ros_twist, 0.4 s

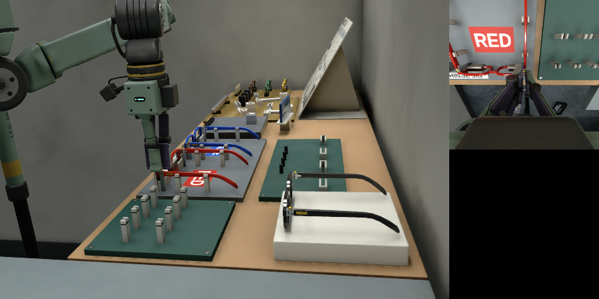R 609 -110 865, 0 0 -100, 1 -100 0, 4. Camera 903 -825 1119, -22 93 -30, 98 21 -7

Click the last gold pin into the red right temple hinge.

twist: {linear: {x: -0.001, y: 0.000, z: 0.006}, angular: {x: 0.00, y: 0.00, z: 0.00}}
gripper: {position: 0.019}
